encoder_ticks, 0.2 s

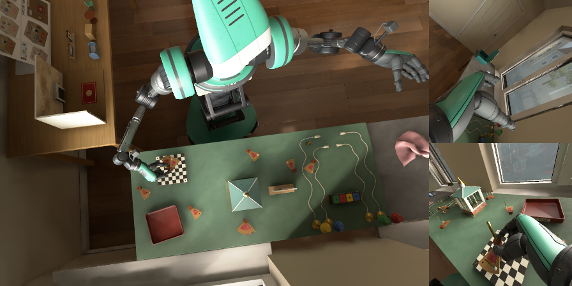R joints -10 28 45 103 92 -90 -9, 356 -397 850, -4 76 -65, 100 6 1, 8, tips 15 29 124, 16 59 126, 7 45 63, -10 43 56, -22 42 51. L joints 11 62 51 137 29 -93 127, 407 502 1291, 100 5 -7, 6 -99 12, 96, tips 15 12 123, 21 -106 124, 4 -106 125, -13 -107 122, -28 -104 102. Torso joints 224. Base. Camera 514 -206 2022, -17 6 -98, 33 95 0
1935,2367,2561,3217,3090,1026,1944,8,15,29,124,16,59,126,7,45,63,-10,43,56,-22,42,51,2169,2754,2632,3605,2380,986,3495,96,15,12,123,21,-106,124,4,-106,125,-13,-107,122,-28,-104,102,224,0,0,2048

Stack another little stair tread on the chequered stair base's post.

1935,2364,2556,3210,3086,1030,1934,0,17,40,121,18,46,121,6,45,62,-10,43,57,-22,42,52,2169,2754,2632,3605,2380,986,3495,96,15,12,123,21,-106,124,4,-106,125,-13,-107,122,-28,-104,102,224,0,0,2048
